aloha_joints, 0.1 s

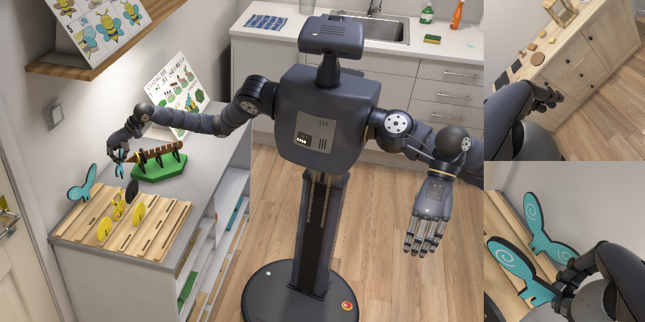R joints -27 33 64 104 34 -77 13, 240 -701 168, 1 -2 -100, 57 -82 2, 2, tips 15 39 124, 24 56 125, 6 55 125, -10 42 56, -22 41 51. L joints 56 79 -17 125 83 -98 38, 422 358 457, 0 0 -100, -100 0 0, 96, tips 15 12 123, 21 -106 124, 4 -106 125, -13 -107 122, -28 -104 102. Torso joints 790. Base. Camera 1286 347 1223, -71 -36 -60, -46 89 2
[0.979, 1.373, -0.299, 2.184, 1.441, -1.711, 0.667, 1.00, 0.015, 0.012, 0.123, 0.021, -0.106, 0.124, 0.004, -0.106, 0.125, -0.013, -0.107, 0.122, -0.028, -0.104, 0.102, -0.469, 0.578, 1.109, 1.811, 0.585, -1.343, 0.230, 0.02, 0.015, 0.039, 0.124, 0.024, 0.056, 0.125, 0.006, 0.055, 0.125, -0.010, 0.042, 0.056, -0.022, 0.041, 0.051, 0.790, 0.000, 0.000, 0.000]

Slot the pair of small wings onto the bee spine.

[0.979, 1.372, -0.300, 2.184, 1.439, -1.711, 0.667, 1.00, 0.015, 0.012, 0.123, 0.021, -0.106, 0.124, 0.004, -0.106, 0.125, -0.013, -0.107, 0.122, -0.028, -0.104, 0.102, -0.587, 0.529, 1.269, 1.833, 0.776, -1.333, 0.024, 0.00, 0.016, 0.049, 0.120, 0.023, 0.051, 0.123, 0.006, 0.050, 0.123, -0.010, 0.043, 0.056, -0.021, 0.041, 0.051, 0.790, 0.000, 0.000, 0.000]
